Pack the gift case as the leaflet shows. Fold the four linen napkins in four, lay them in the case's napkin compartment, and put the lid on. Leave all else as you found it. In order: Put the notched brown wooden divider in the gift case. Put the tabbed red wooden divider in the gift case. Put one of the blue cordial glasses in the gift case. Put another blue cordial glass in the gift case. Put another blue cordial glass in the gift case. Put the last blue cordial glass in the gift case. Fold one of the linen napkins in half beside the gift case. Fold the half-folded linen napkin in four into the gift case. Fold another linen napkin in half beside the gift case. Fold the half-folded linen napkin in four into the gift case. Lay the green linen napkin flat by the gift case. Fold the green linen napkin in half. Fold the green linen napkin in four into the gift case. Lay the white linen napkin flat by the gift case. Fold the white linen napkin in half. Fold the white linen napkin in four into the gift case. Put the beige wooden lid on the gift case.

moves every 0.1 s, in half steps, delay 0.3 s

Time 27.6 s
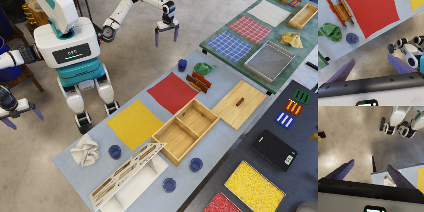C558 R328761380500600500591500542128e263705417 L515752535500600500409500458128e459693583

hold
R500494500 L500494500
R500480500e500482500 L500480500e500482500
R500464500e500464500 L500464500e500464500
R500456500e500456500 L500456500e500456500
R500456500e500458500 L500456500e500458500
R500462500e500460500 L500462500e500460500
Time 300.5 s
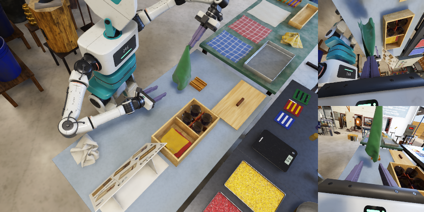C558 R507759438565534567572500430061e396728358 L545704475449574456565500424002e532679557

hold
hold
hold
hold
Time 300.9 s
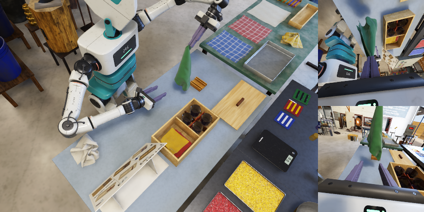C558 R507759438565534567572500430061e396728358 L545704475449574456565500424002e532679557

hold
hold
hold
hold
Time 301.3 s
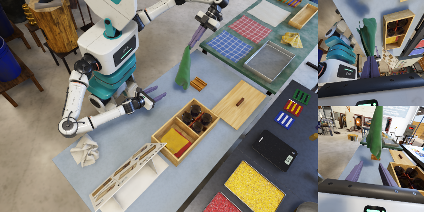C558 R507759438565534567572500430061e396728358 L545704475449574456565500424002e532679557

hold
hold
hold
hold
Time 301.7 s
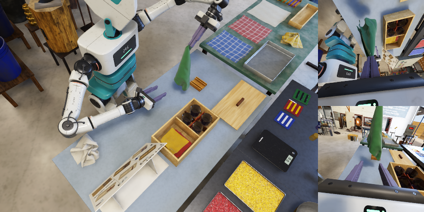C558 R507759438565534567572500430061e396728358 L545704475449574456565500424002e532679557

hold
hold
hold
hold
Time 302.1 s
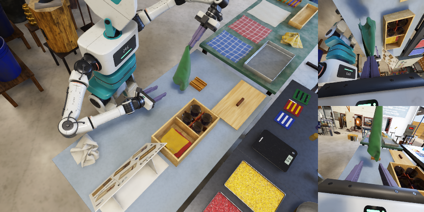C558 R507759438565534567572500430061e396728358 L545704475449574456565500424002e532679557

hold
hold
hold
hold
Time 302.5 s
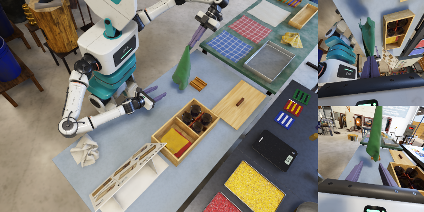C558 R507759438565534567572500430061e396728358 L545704475449574456565500424002e532679557

hold
hold
hold
hold
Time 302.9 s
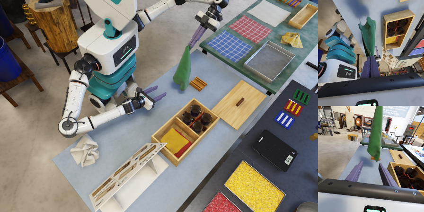C558 R507759438565534567572500430061e396728358 L545704475449574456565500424002e532679557

hold
hold
hold
hold
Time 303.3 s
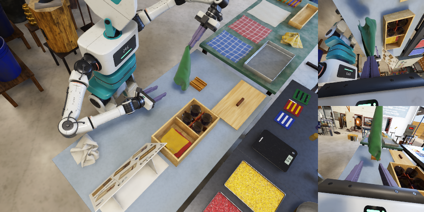C558 R507759438565534567572500430061e396728358 L545704475449574456565500424002e532679557

hold
hold
hold
hold
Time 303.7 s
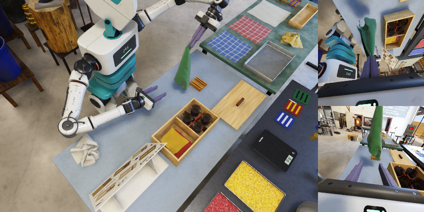C558 R507759438565534567572500430061e396728358 L545704475449574456565500424002e532679557

hold
hold
hold
hold
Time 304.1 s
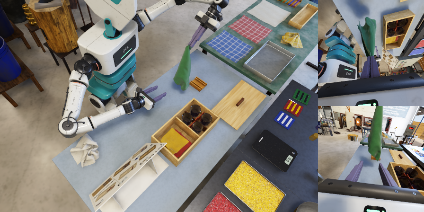C558 R507759438565534567572500430061e396728358 L545704475449574456565500424002e532679557

hold
hold
hold
hold
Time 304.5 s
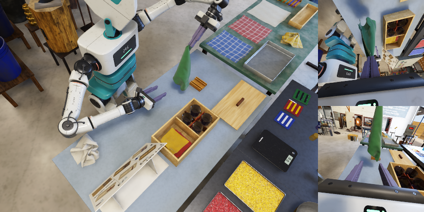C558 R507759438565534567572500430061e396728358 L545704475449574456565500424002e532679557

hold
hold
R503502506498502502519
R503502512496506504500
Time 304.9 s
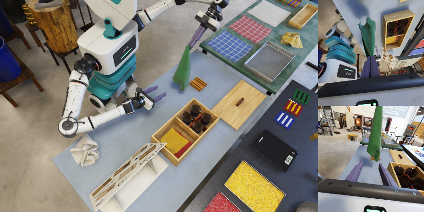C558 R507759438565534567572500430061e396728358 L545704475449574456565500424002e532679557

R504502520495510507500
R504500524495512507500
R505498528497512506500
R505498528497514508500
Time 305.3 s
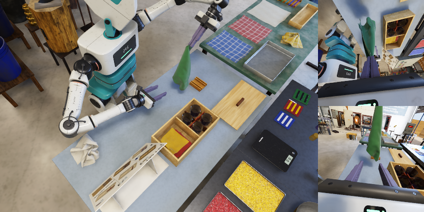C558 R507760441567538564569500427075e399724357 L545704475449574456565500424002e532679557

R507500527495516509500
R509498527493518509500
R511498527493518509500
R509498527495518509500
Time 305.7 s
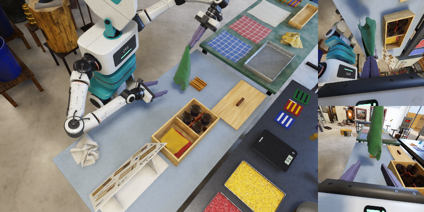C558 R508759447571544555561501421080e406727358 L545704475449574456565500424002e532679557

R507500527495516509500
R507500527495516509500e575508522
R511500527493516509500e581504526
R515500527493516509500e584504532
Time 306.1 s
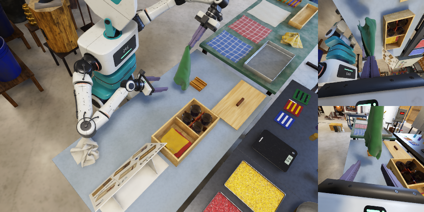C558 R510759453574551544550501414080e419734361 L545704475449574456565500424002e532679557

R523502526497510506500
R533504523
R536502520
R534502519
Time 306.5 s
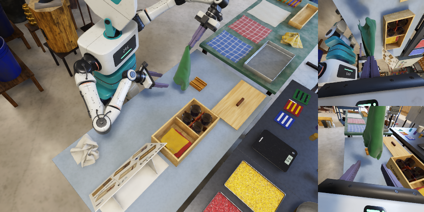C558 R513759459575557534541500409080e436734368 L545704475449574456565500424002e532679557

R528502513
R519502508500500500500
R510500503
R504500502
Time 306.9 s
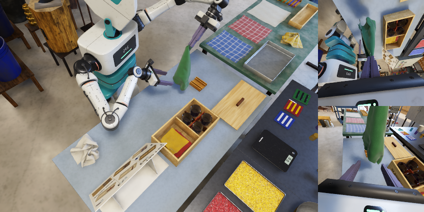C558 R521760463575557533541500409080e443735372 L545704475449574456565500424002e532679557

hold
hold
hold
hold
hold
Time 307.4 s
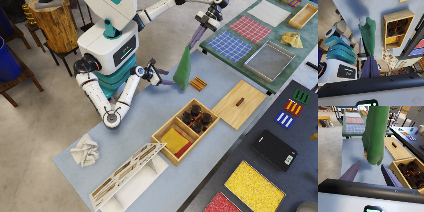C558 R522760463575557533541500409080e444735373 L545704475449574456565500424002e532679557

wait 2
R504502502
R509504505
R513506507
R517508508
R521508510
R521508510
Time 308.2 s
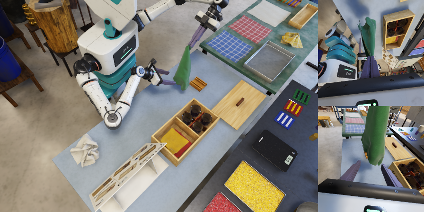C558 R524760464575557533541500409080e445736374 L545704475449574456565500424002e532679557

R521510510
R519510510e515496512
R517508508e513496511
R515504509
